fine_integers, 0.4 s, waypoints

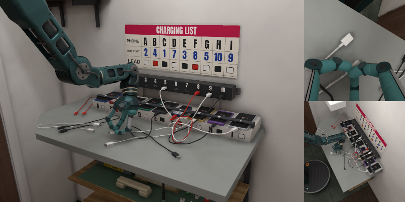R 393 87 28, -48 18 -86, -10 96 25, 6, tips 0 -15 137, -3 -2 130, -13 8 137. Base. Camera -91 -786 491, 58 75 -33, 78 -62 -3
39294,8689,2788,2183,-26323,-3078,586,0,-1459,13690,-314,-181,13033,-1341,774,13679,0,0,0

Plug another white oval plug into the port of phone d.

46065,10147,6717,-2204,-26737,-5275,0,0,-908,13345,-56,-56,13245,-743,375,13265,-3,0,7
